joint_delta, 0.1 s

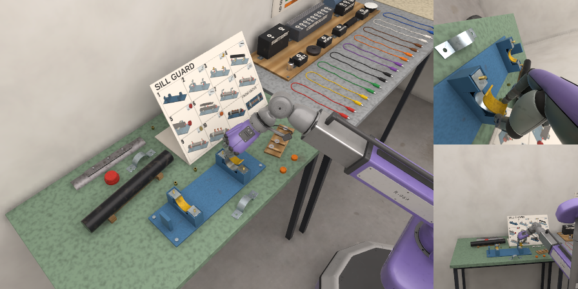R joints -16 112 136 29 -75 -81, 691 266 84, 50 0 -87, 3 100 1, 4, tips 15 30 122, 16 64 122, 7 33 70, -8 29 64, -17 31 57. Torso joints 386. Base. Camera 247 813 929, 45 -48 -75, -75 -66 -2

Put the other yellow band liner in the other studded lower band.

R492494502499515504496t501510497i501492498m500500501r500499499l501500501 B500500500
